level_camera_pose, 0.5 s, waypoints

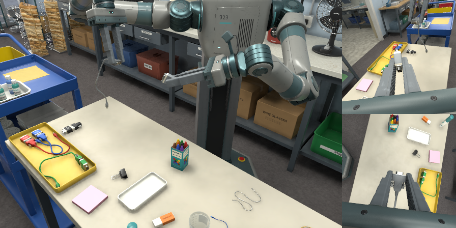R -187 361 903, 18 91 -38, -63 -19 -75, 30. L 1 380 775, -91 35 21, 24 4 97, 15. Camera 680, 0 54 84, 100 0 0
R453590476518591462437481425030 L500595444409535521524504597015

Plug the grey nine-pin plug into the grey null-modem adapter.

R462584464529586458475464410001 L499590444409535521512473595000
